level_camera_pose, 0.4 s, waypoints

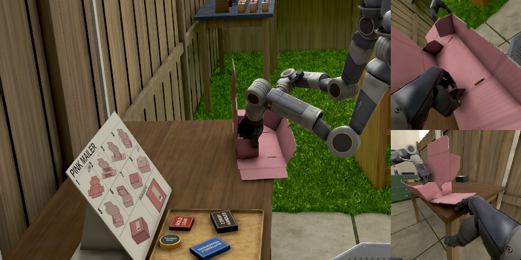R 263 811 2236, -2 69 -73, -86 -38 -34, 75, tips 15 2 124, 20 91 126, 4 92 125, -13 93 121, -28 94 108. L 144 783 1834, -14 97 -18, 1 -18 -98, 0, tips 16 -37 106, 19 -51 105, 7 -45 58, -10 -43 56, -22 -42 51. Base. Camera 1595, -2 36 93, 100 7 0
R566703809498569427414462466075t500500500i500500500m500500500r500500500l500500500 L536696709486597482501482402000t500500500i500500500m500500500r500500500l500500500 B500500500

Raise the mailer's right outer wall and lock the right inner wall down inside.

R564696805498569427414462467076t500498500i501503499m500501500l500501500 L536699709489598482500482402000t504478486i504515489m500500505r501501500
